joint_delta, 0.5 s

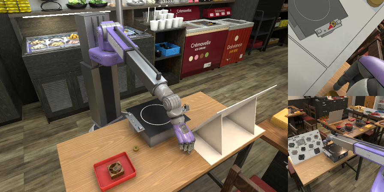R joints 16 78 295 1 -40 -2, 888 -226 17, 0 0 -100, 97 -26 0, 18, tips 15 22 122, 15 73 123, 7 36 87, -9 31 79, -18 32 70. Torso joints 706. Base. Camera 1140 -759 668, -59 60 -54, 71 70 0

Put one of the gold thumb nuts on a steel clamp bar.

R500500500500500500492t500507500i500496500m500500500r500499499l500500500 B500500500
